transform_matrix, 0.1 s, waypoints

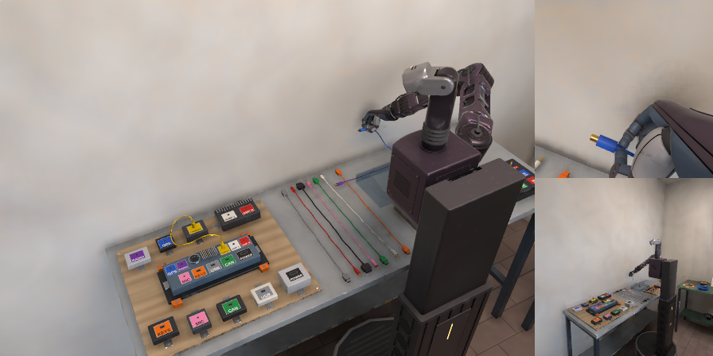R 575 -178 172, 3 56 -83, 100 -5 1, 0, tips 14 30 91, 16 44 92, 6 38 53, -8 36 47, -18 36 43. Base. Camera -702 791 1311, 70 -30 -65, -44 -90 -6
matrix: 0.037 0.999 0.033 0.575 0.828 -0.049 0.558 -0.178 0.559 0.006 -0.829 0.172; gripper: 0.000; thumb: 0.014 0.030 0.091; index: 0.016 0.044 0.092; middle: 0.006 0.038 0.053; ring: -0.008 0.036 0.047; little: -0.018 0.036 0.043
base: 0.000 0.000 0.000

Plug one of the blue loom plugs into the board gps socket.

matrix: 0.035 0.999 0.039 0.575 0.831 -0.051 0.554 -0.178 0.555 0.013 -0.831 0.172; thumb: 0.015 0.037 0.087; index: 0.017 0.037 0.088; ring: -0.009 0.036 0.046; little: -0.018 0.035 0.043
base: -0.004 -0.033 0.000
